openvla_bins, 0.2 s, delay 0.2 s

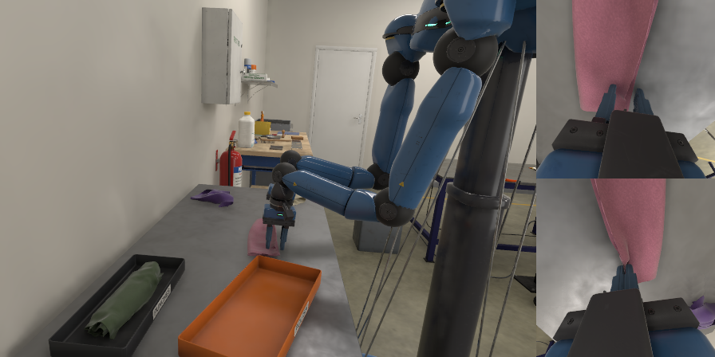R 20 148 1220, -26 94 23, -96 -26 -5, 3. L 22 205 1050, -12 96 24, 99 11 7, 34. Base. Camera 469, 5 -97 -24

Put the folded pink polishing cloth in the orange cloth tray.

128 128 128 128 128 128 6 128 130 129 128 128 128 92 128 128 128
